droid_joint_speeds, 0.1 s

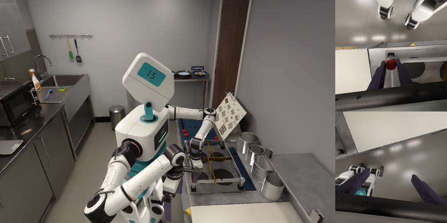R joints 113 74 -81 120 -67 113 -128, 329 -330 311, 0 0 -100, 0 -100 0, 128. L joints 87 19 -94 115 -94 87 -55, 337 25 108, 0 0 -100, -48 88 0, 31. Torso joints 400. Base. Camera 506 -867 1046, -31 82 -47, 94 35 -1

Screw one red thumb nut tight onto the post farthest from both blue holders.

[0.00, 0.00, 0.00, 0.00, 0.00, 0.00, 0.00, 0.00, 0.00, 0.00, 0.00, 0.00, 0.00, 0.00, 0.00, 0.65, 0.000, 0.000, 0.000, 0.00]
